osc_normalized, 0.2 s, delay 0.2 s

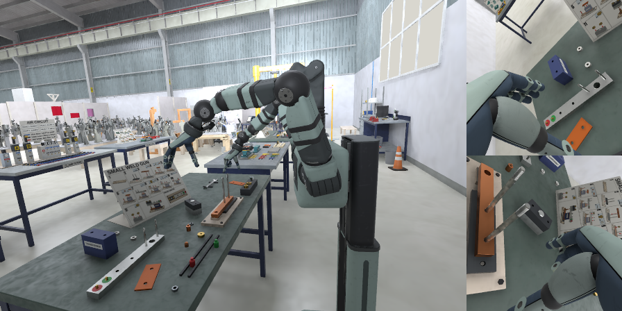R 449 -343 177, 0 0 -100, 79 61 0, 61, tips 12 -10 103, 13 89 104, 5 37 63, -8 34 56. L 523 195 339, 0 0 -100, -100 0 0, 81, tips 13 10 103, 18 -89 104, 3 -89 105, -11 -90 102. Base. Camera 220 967 518, 16 -97 -19, -99 -15 -6

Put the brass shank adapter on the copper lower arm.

[0.000, 0.000, 0.000, 0.000, 0.000, 0.000, -0.50, 0.000, 0.000, 0.000, 0.000, 0.000, 0.000, 0.000, 0.000, 0.000, 0.000, 0.000, 0.000, 0.000, 0.000, 0.000, 0.000, 0.000, 0.000, -1.00, 0.000, 0.000, 0.000, 0.000, 0.000, 0.000, 0.000, 0.000, 0.000, 0.000, 0.000, 0.000, 0.051, 0.212, -0.092]
